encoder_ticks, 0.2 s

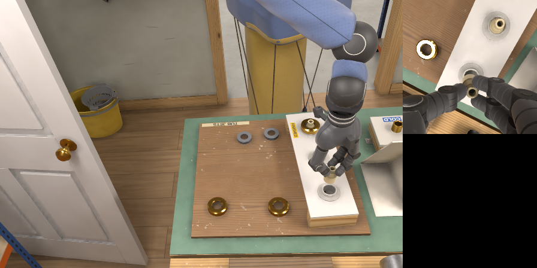R joints -48 144 32 92 -60 32 47, 829 -420 1058, -1 0 -100, 0 100 0, 5, tips 0 -15 176, 15 12 178, -15 13 178. Torso joints 676. Base. Camera 1328 -890 1880, -68 19 -71, 39 91 -13
1506,3683,2415,3097,1368,2409,2583,5,0,-15,176,15,12,178,-15,13,178,676,0,0,2048

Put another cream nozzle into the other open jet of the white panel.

1498,3678,2418,3085,1374,2422,2581,0,0,-12,175,15,9,177,-15,9,177,676,0,0,2048
